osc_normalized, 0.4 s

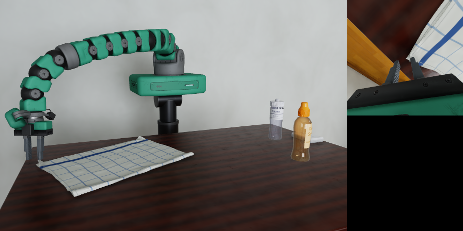R 460 -628 31, 11 -5 -99, 37 93 -1, 30. Camera 1467 -467 347, -93 32 -20, 33 95 -1

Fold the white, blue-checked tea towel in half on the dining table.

[0.115, 0.299, 0.004, 0.000, 0.000, 0.000, 0.46]
